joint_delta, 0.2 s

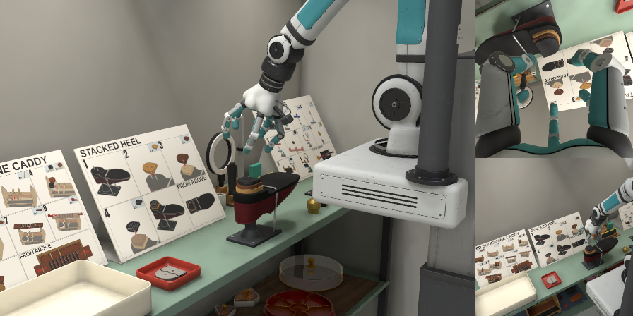R joints 4 -6 142 0 18 -21, 479 -25 281, 44 -3 -90, 86 30 41, 99, tips 0 -58 147, 55 -18 146, 34 46 147, -34 46 147, -55 -18 146. Torso joints 748. Camera -387 1242 601, 56 -79 -24, -81 -58 0

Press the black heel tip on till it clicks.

done
